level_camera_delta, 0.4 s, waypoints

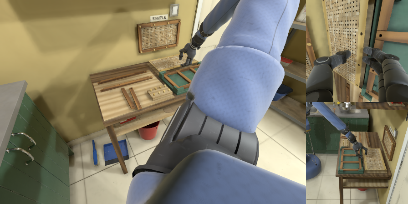R 238 497 1046, -23 84 49, 37 54 -76, 34, tips 0 -29 177, 15 27 178, -15 28 178. Base. Head -63 42. Camera 583, 0 67 74, 100 0 0

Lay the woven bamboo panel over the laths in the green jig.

R490507504501499500499t500500500i500500500m500500500 B500500500
